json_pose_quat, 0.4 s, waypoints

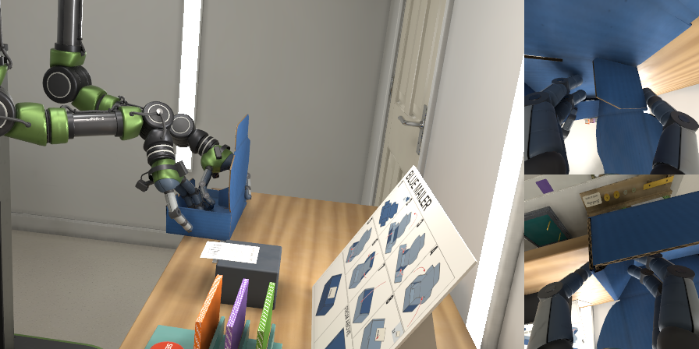R 481 -95 38, 51 7 -86, 8 99 13, 46, tips 0 -30 146, 12 37 147, -12 30 147. L 537 87 36, 40 -60 -69, 91 35 23, 79, tips 0 50 145, 12 -48 146, -12 -44 146. Base. Camera 722 -1307 503, -7 96 -27, 99 10 9
{"right": {"position": [0.481, -0.095, 0.038], "rotation": [0.260, 0.054, 0.963, 0.052], "gripper": 0.046, "thumb": [0.000, -0.030, 0.146], "index": [0.012, 0.037, 0.147], "middle": [-0.012, 0.030, 0.147]}, "left": {"position": [0.537, 0.087, 0.036], "rotation": [0.373, 0.557, 0.730, -0.129], "gripper": 0.079, "thumb": [0.000, 0.050, 0.145], "index": [0.012, -0.048, 0.146], "middle": [-0.012, -0.044, 0.146]}, "base": [0.000, 0.000, 0.000]}

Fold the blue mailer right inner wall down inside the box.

{"right": {"position": [0.488, -0.101, 0.034], "rotation": [0.144, 0.003, 0.989, -0.044], "gripper": 0.039, "thumb": [0.000, -0.022, 0.146], "index": [0.012, 0.036, 0.147]}, "left": {"position": [0.537, 0.086, 0.032], "rotation": [0.373, 0.564, 0.727, -0.121], "gripper": 0.077, "thumb": [0.000, 0.048, 0.146], "index": [0.012, -0.048, 0.147]}}
